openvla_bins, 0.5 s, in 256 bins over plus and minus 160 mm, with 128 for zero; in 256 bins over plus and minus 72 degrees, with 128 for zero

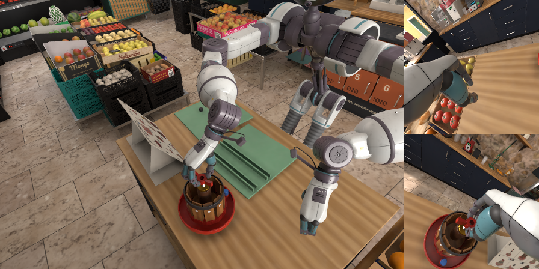R -1 153 878, 9 73 68, -89 37 -27, 25, tips 21 35 153, 34 81 155, 8 79 154. L 326 281 772, 10 72 68, 37 -66 65, 12, tips 21 -35 153, 23 -81 155, 8 -54 92. Base. Camera 1806, -10 -72 -68

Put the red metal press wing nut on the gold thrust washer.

129 135 134 128 128 128 22 128 128 128 128 128 128 128 128 128 128 128 128 128 128 128 26 128 128 128 128 128 128 128 128 128 128 128 128
